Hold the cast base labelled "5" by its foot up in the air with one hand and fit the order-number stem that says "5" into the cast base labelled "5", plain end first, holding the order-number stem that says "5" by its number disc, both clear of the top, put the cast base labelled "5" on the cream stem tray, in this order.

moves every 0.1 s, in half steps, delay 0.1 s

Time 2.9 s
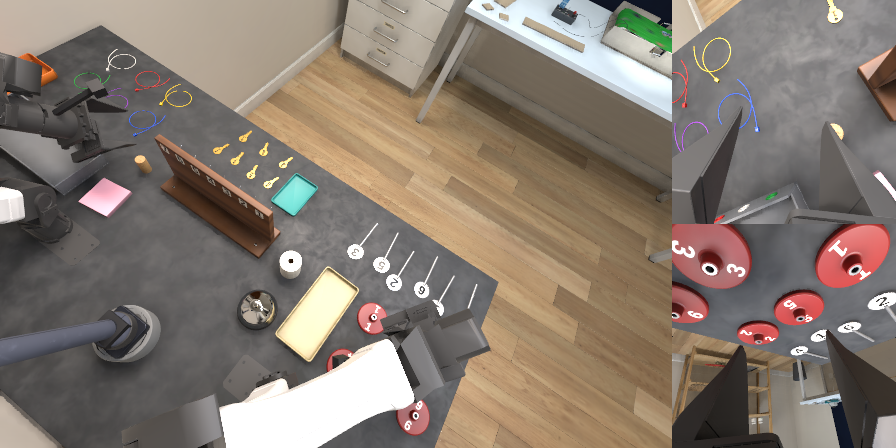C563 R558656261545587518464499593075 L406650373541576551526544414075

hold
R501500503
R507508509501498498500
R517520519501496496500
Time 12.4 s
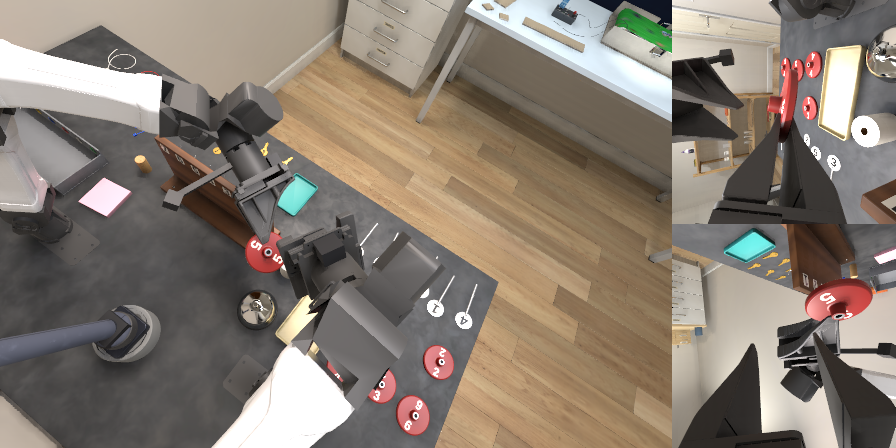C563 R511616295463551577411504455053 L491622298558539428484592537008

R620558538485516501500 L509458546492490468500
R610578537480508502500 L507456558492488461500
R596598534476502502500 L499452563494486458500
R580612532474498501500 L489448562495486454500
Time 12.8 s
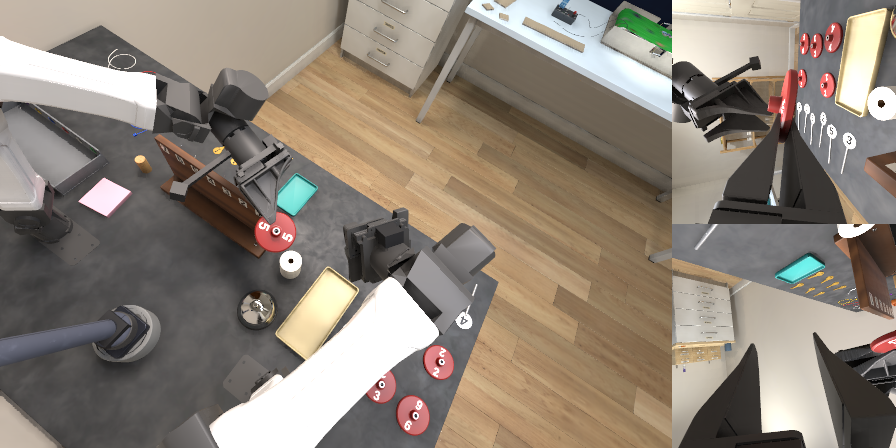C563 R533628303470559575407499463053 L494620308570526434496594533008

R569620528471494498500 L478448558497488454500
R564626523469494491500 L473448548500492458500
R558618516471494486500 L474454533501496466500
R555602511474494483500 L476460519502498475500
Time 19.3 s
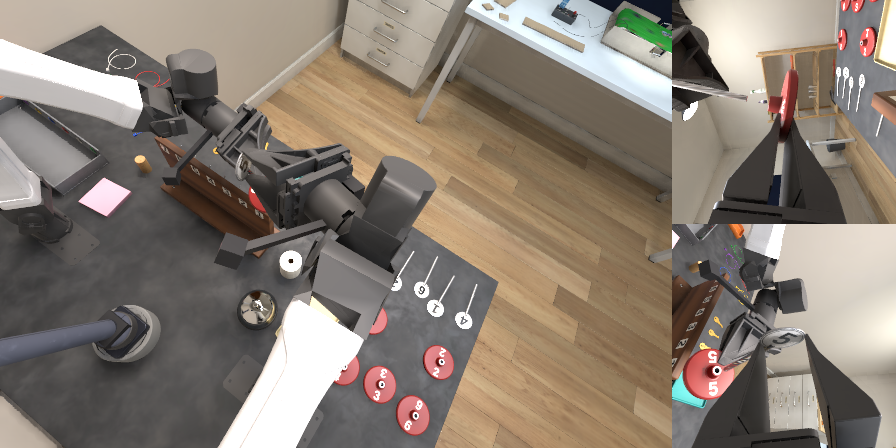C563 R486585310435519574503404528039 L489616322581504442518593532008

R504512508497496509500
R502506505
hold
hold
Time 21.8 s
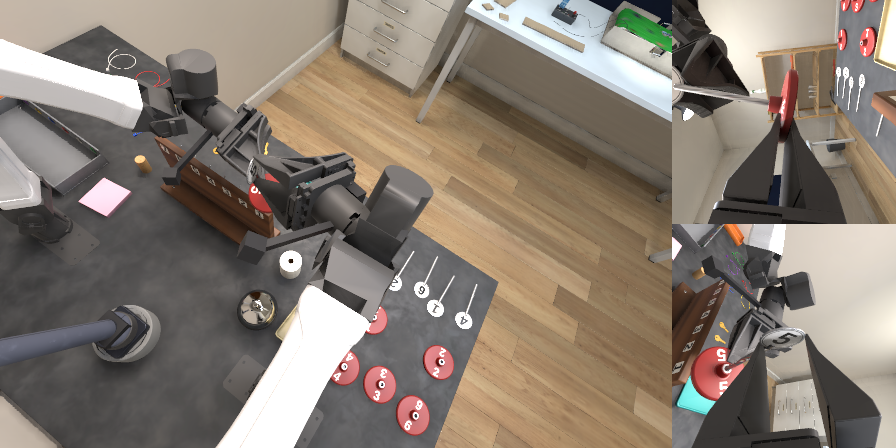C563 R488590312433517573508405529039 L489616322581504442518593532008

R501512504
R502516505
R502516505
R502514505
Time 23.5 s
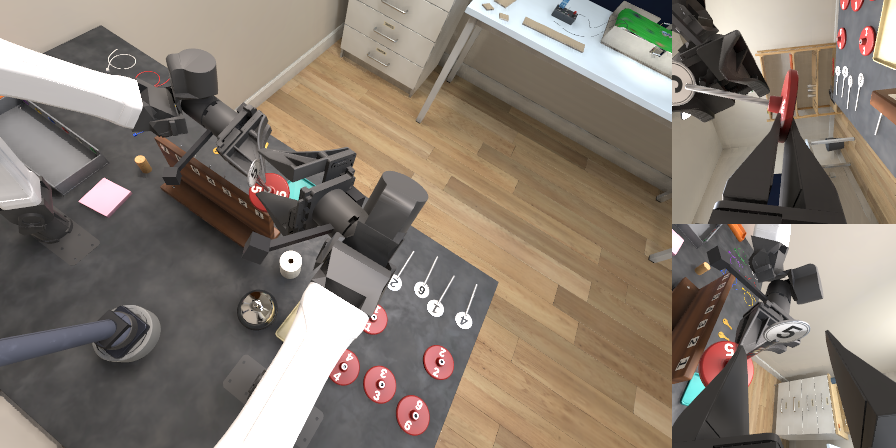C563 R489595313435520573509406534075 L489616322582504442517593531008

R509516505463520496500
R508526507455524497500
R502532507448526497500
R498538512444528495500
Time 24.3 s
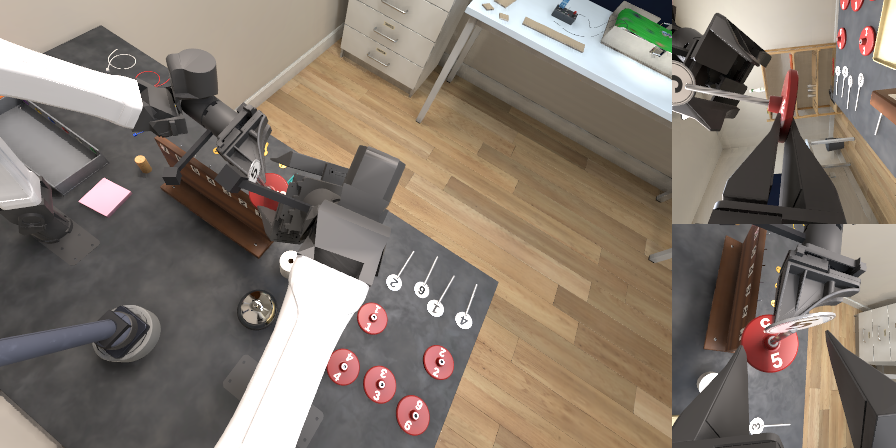C563 R490606316459565563524441577075 L489616322582504442517593531008

R495532507453524494500
R496526505463518496500
R497518503475512498500
R499510502488506498500
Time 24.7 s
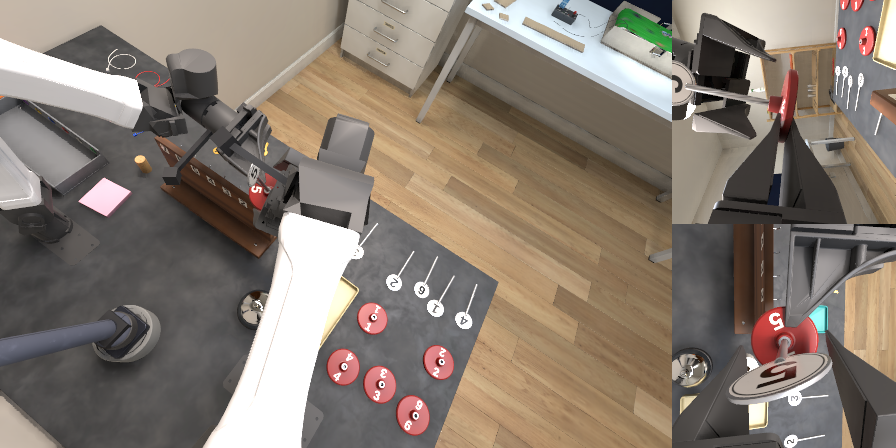C563 R489612318470584545536466587075 L489616322582504442517593531008

R500504500494502498500
R500500500
hold
hold
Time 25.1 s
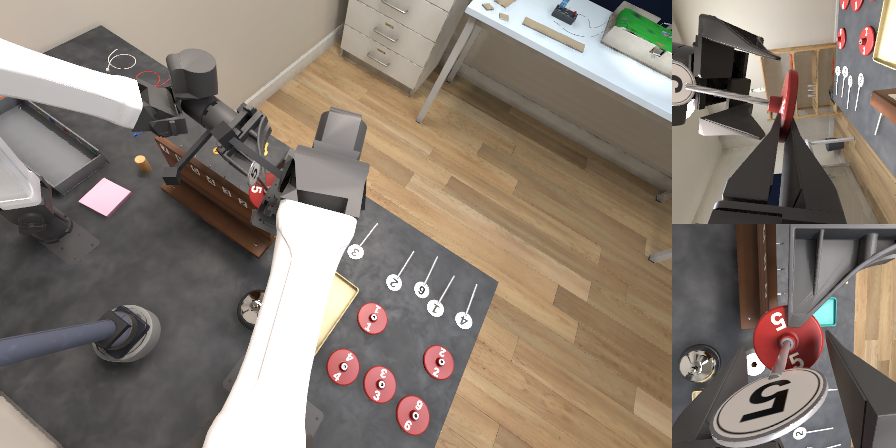C563 R489613318472587541538471588075 L489616322582504442517593531008

R497504503499500502500
R495508507
R495514509499500502500
R497520509499500502500
R497520509
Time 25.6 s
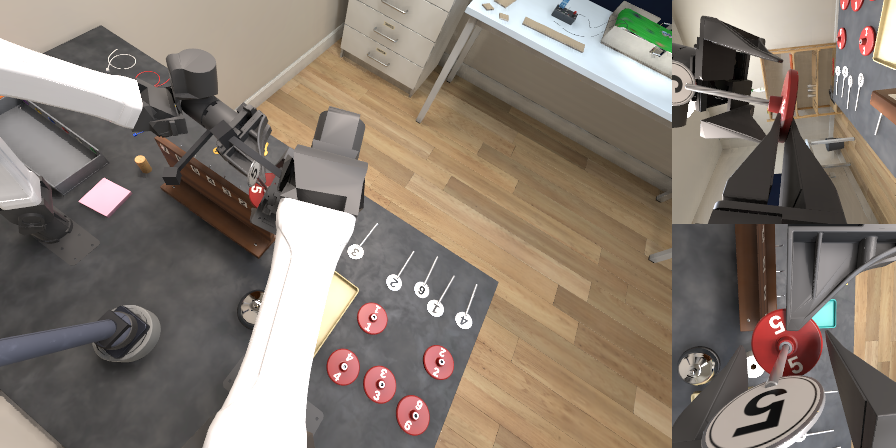C563 R488615319471586541538471588075 L489616322582504442517593531008

R497514508
R499508504
hold
hold
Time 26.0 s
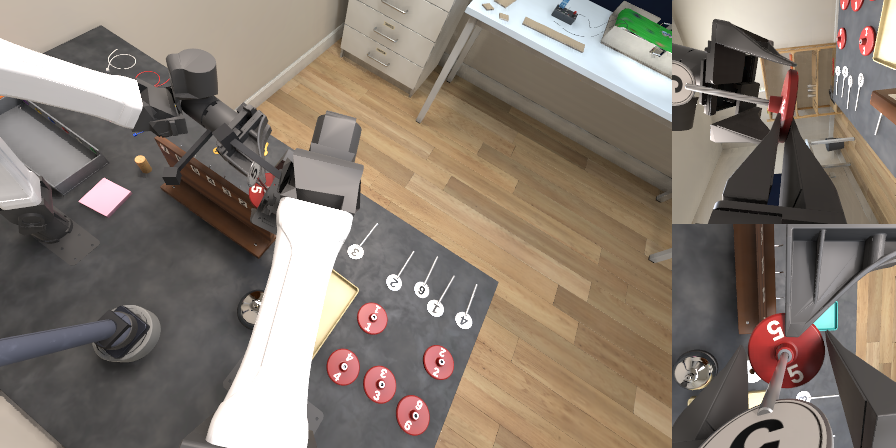C563 R488617320471586541538471588075 L489616322582504442517593531008

hold
R499502502499500502480
hold
hold
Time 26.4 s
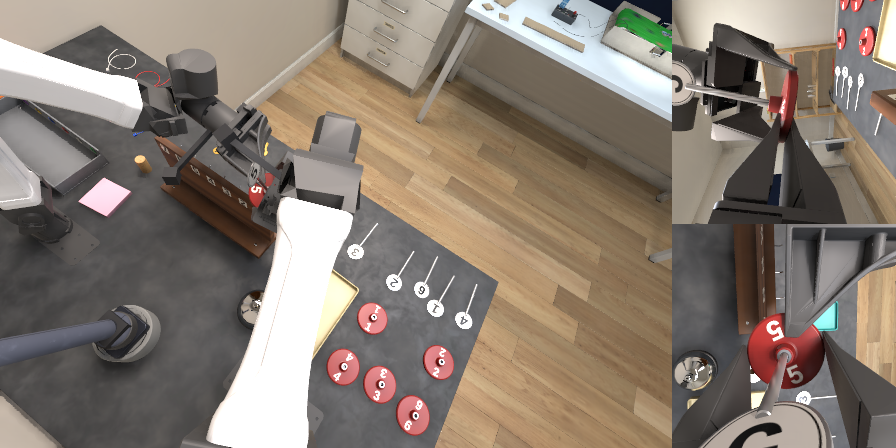C563 R488617320471586541539471588069 L489616322582504442517593531008

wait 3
R497500501 L497470497502502488532
hold
R499496502501500503500 L496474499503502491500
R497486508508498503500 L494486500501502496500
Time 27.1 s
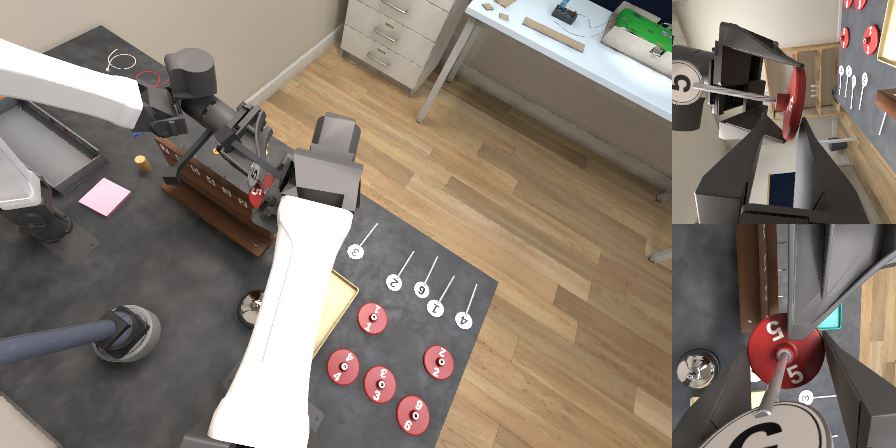C563 R488618320471587540539473588069 L489615322582503442519593531040

R495482509509498503500 L490494503500502500500
R494480511 L485498507
R492478510511498504500 L475502517499500502500
R496476511 L466502524
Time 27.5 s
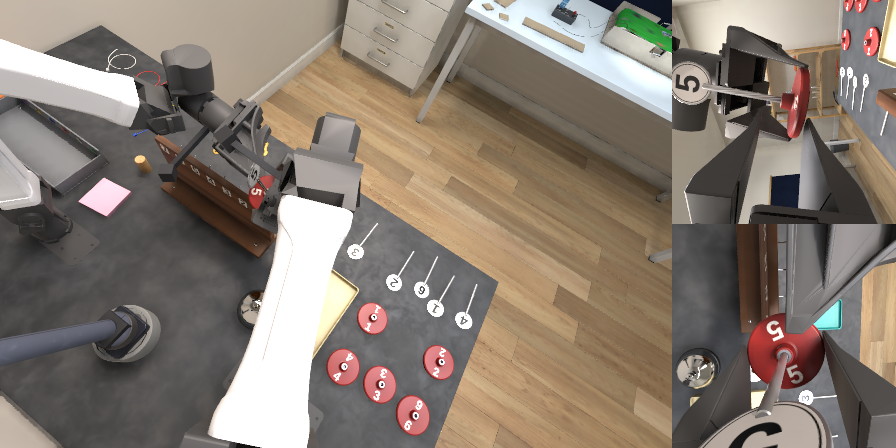C563 R488618320471587540538473588069 L486614323581503442519593531040

R500478506 L455496533
R504484499509500503500 L446486538
R516498484506504502500 L439476542
R527510471502504501500 L436470543
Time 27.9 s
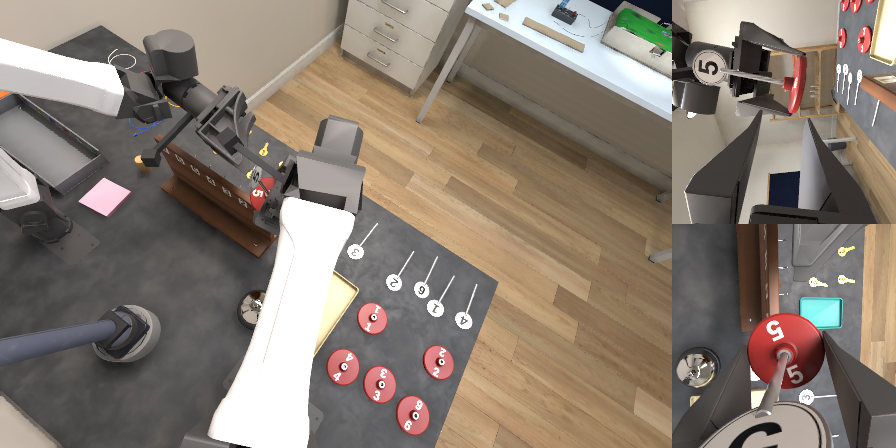C563 R490619318471587539539473588069 L477612331581503442519593531040

R535522459498506499500 L442472537
R540532453496506499500 L452478528
R544544448496506501500 L466484518
R546552446496506501500 L479488512
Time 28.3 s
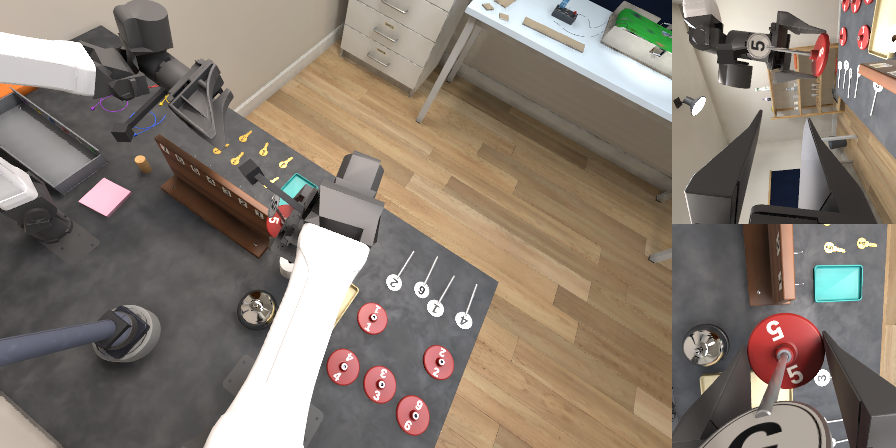C563 R497627309474590534543479588069 L468608337581503442518593531040

R548558449497506503500 L489490507
R545560456499504504500
R547566457498506506500 L497494501
R545570456499508508500
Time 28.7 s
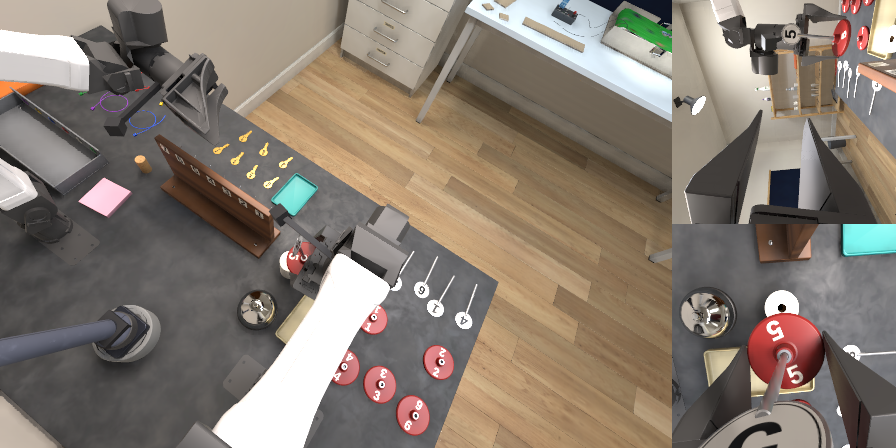C563 R507641298475593528546486587069 L466607338581503442518593531040

R539568456498510512500
R530564457497510516500
R518550462497512516500
R509540467497512516500
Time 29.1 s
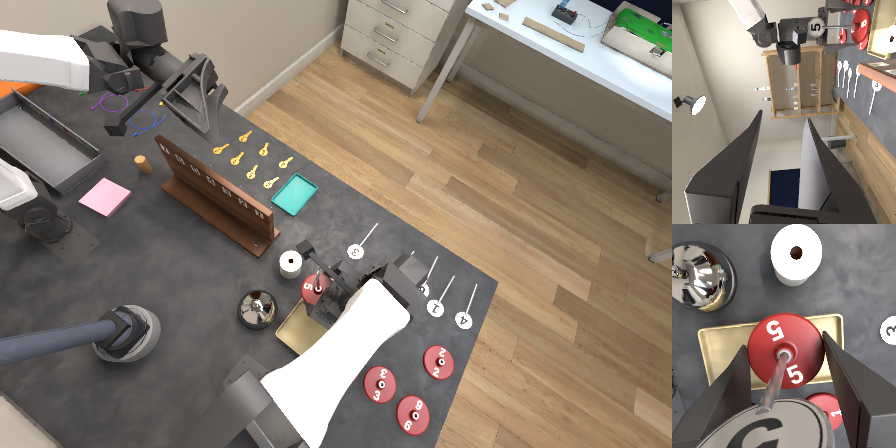C563 R515657287470593524554496584069 L466608338581503442518594531040

R502524475500510513500
R498512487500506511500
R497500497
hold
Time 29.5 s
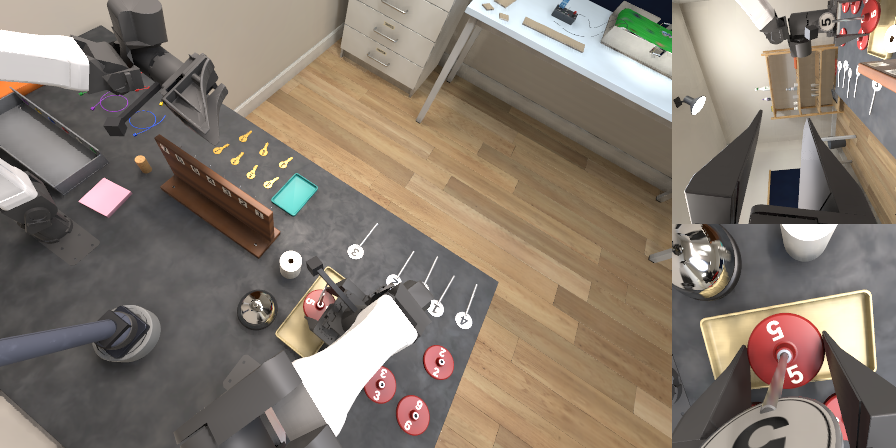C563 R516662282467592522558501582069 L466608338581503442518594531040

hold
hold
R496502505507502505500
R496512505508502507500
R495524502510500508500
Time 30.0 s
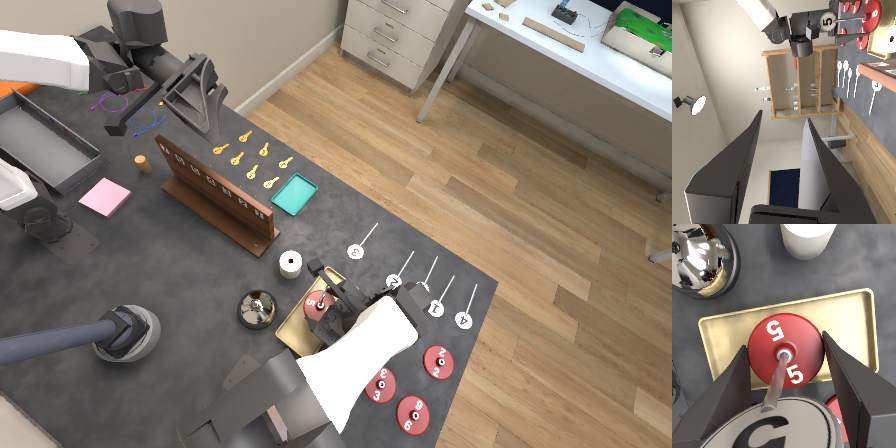C563 R516664282466591523558501581069 L466608338581503442518594531040

R495528502510500508500
R494526504
R494522506
R496518505503500503500
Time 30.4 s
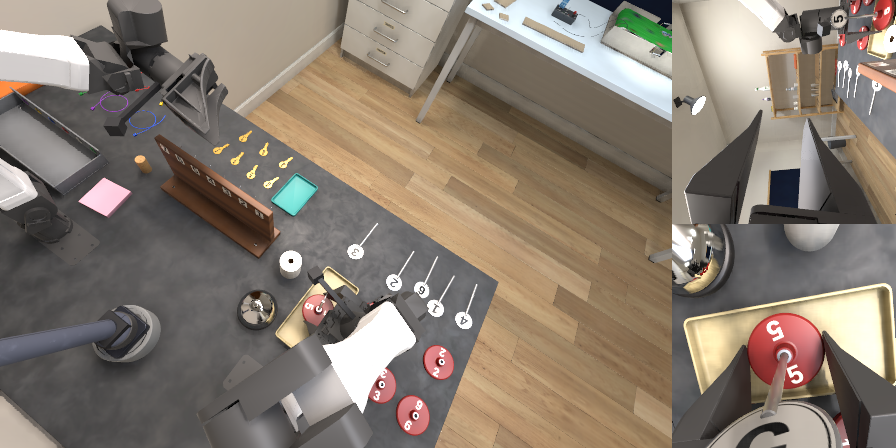C563 R516671282465590525558500582069 L466608338581503442518594531040

R497516503
R497512503501500503500
R497514501499500502500
R498514499
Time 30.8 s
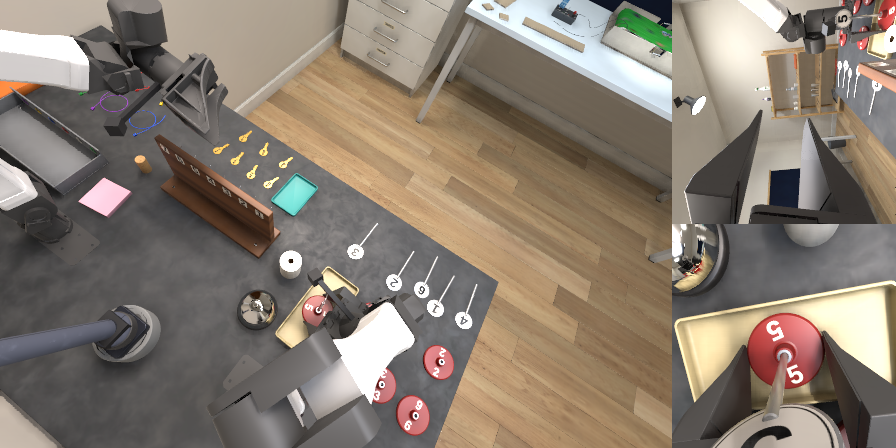C563 R516672282465590525558500582069 L466608338581503442518593531040

hold
hold
R498516499498500499510
hold
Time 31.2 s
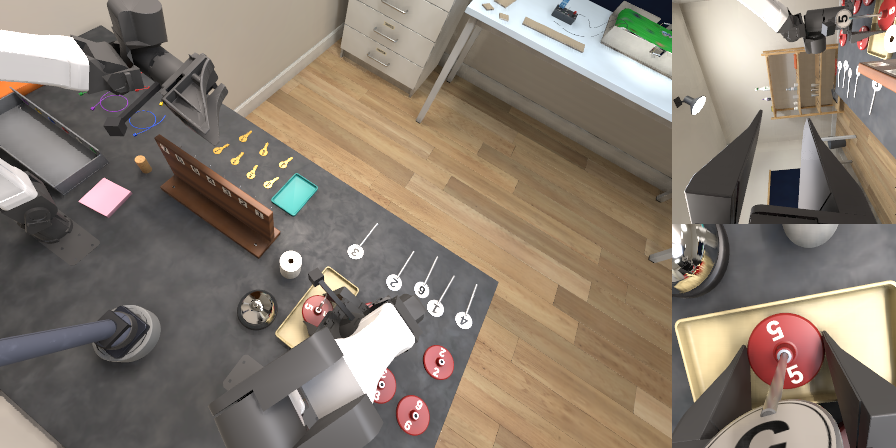C563 R516672282464590526558500582071 L466607338581503442518593531040

hold
hold
hold
hold
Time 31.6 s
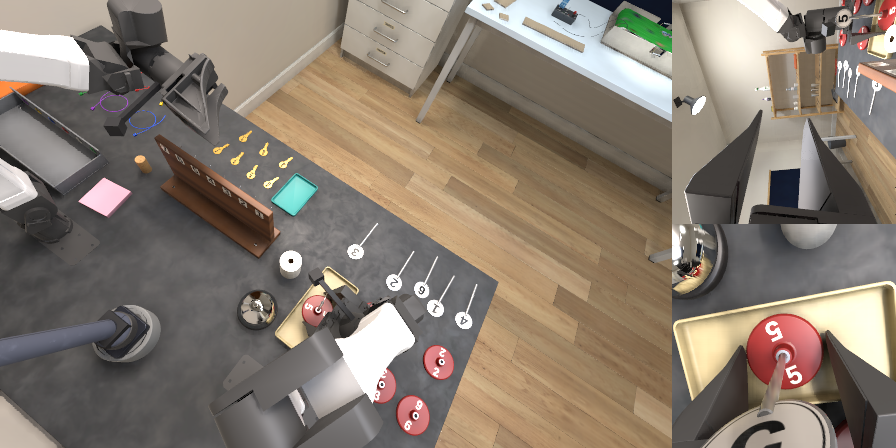C563 R516672282464590526558500581075 L466607338581503442518593531040

hold
R499510496
R502504494
R507490492
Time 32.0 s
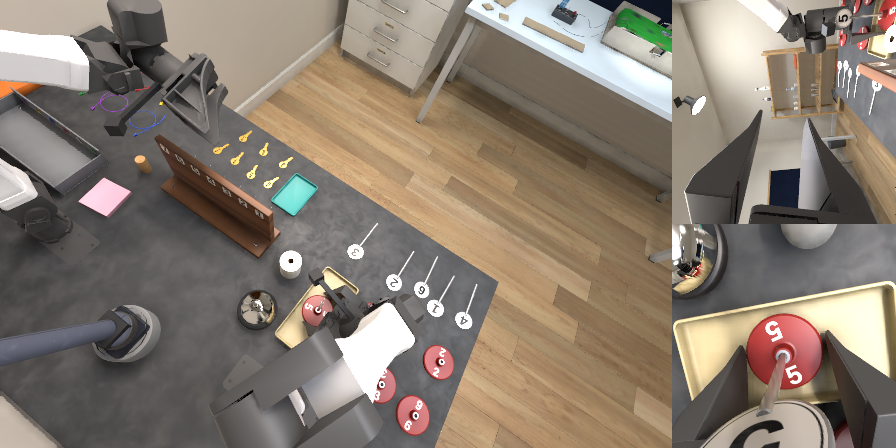C563 R516672282464590526558500581075 L466607338581503442518593531040

R515474488
R527460484
R537450479
R547442470
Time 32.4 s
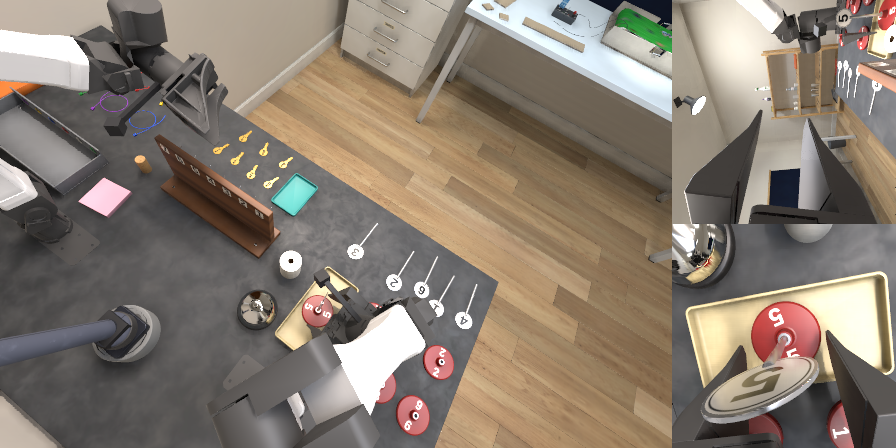C563 R520666279464590525558501581075 L466607338581503442518593531040

R553438464
R551442463
R542452466
R528466474
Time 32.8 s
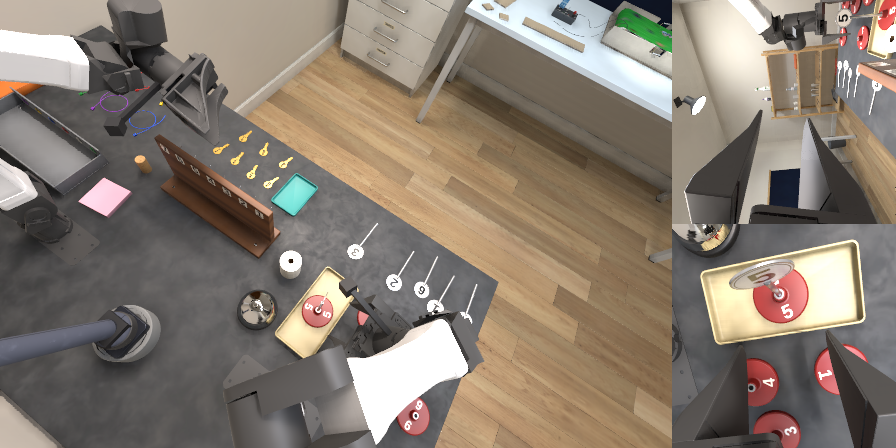C563 R530655273465590525558500581075 L466607338581503442518593531040

R519478483
hold
hold
R503500499
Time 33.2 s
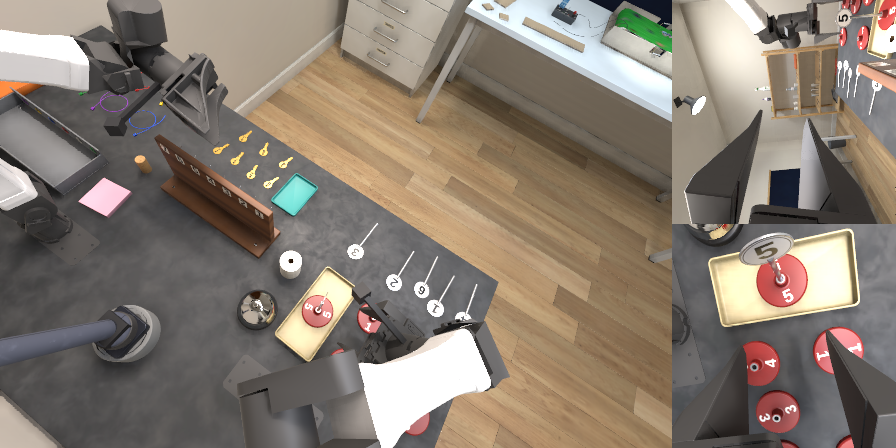C563 R532652271464590525558500582075 L466607338581503442518593531040

hold
hold
hold
hold
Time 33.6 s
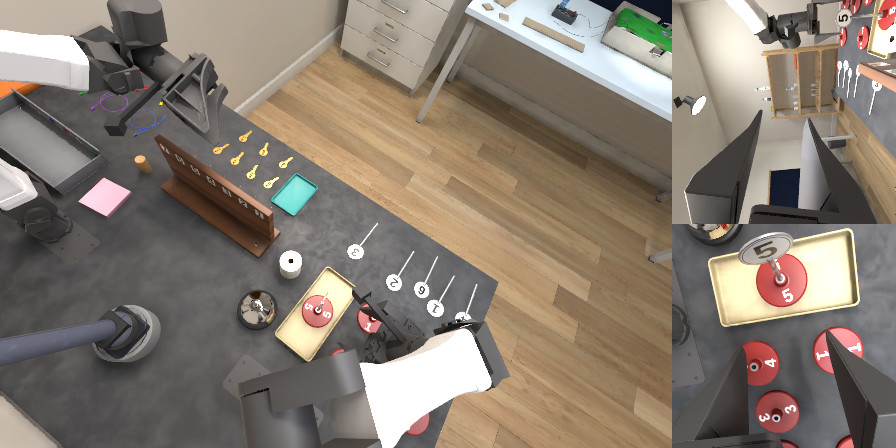C563 R532652271464590525558500581075 L466607338581503442518593531040

hold
hold
hold
hold
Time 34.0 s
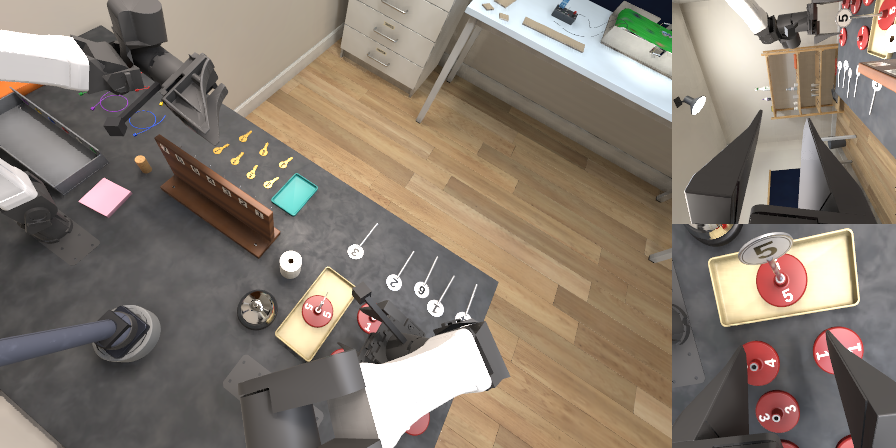C563 R532652271464590525558500581075 L466607338581503442518593531040

done
